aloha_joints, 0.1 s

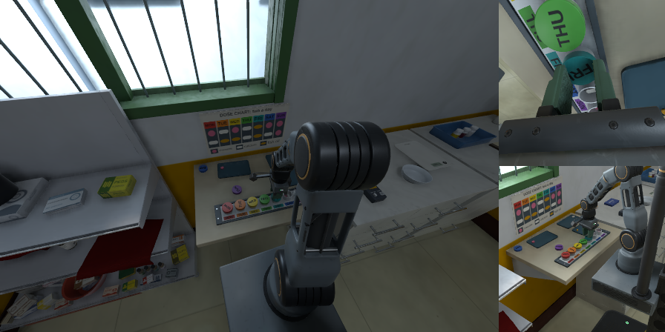R joints 16 10 132 0 38 -96, 372 -91 55, 0 1 -100, 98 -19 0, 28. Torso joints 480. Base. Camera 16 142 649, 66 -21 -72, -30 -95 0
[0.286, 0.173, 2.304, 0.007, 0.666, -1.667, 0.30, 0.480, 0.000, 0.000, 0.000]

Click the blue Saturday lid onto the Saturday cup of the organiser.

[0.191, 0.202, 2.233, 0.007, 0.708, -1.415, 0.58, 0.480, 0.000, 0.000, 0.000]
